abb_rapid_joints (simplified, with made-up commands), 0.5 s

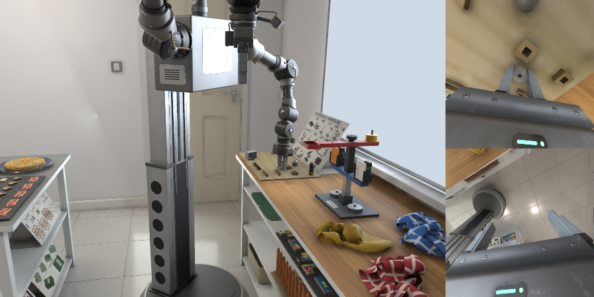R joints -28 138 27 110 -64 34 113, 459 -420 558, 0 0 -100, 48 -88 0, 110. L joints 47 65 -121 95 -19 -21 -7, 234 494 23, 0 0 -100, 89 -46 0, 27. Torso joints 931. Base. Camera 905 -1287 629, -49 84 -26, 86 50 0
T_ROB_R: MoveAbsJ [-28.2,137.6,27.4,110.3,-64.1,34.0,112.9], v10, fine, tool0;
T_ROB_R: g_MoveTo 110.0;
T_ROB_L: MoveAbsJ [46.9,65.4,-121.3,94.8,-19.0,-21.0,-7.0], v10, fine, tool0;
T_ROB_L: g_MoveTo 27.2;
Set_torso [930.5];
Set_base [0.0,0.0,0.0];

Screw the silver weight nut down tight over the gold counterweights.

T_ROB_R: MoveAbsJ [-28.2,137.5,27.3,110.3,-64.1,33.9,112.8], v10, fine, tool0;
T_ROB_L: MoveAbsJ [50.4,69.3,-119.6,102.0,-24.4,-24.0,-2.9], v60, fine, tool0;
T_ROB_L: g_MoveTo 0.0;
